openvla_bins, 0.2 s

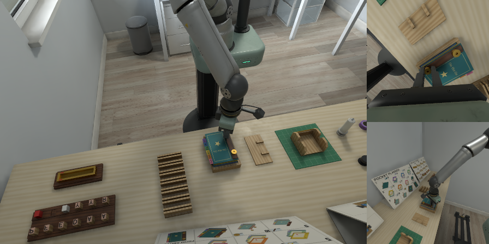R 160 38 778, 7 62 78, -35 75 -56, 17. Base. Camera 717, -8 -62 -78

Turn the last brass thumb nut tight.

127 128 128 127 128 129 66 128 128 128
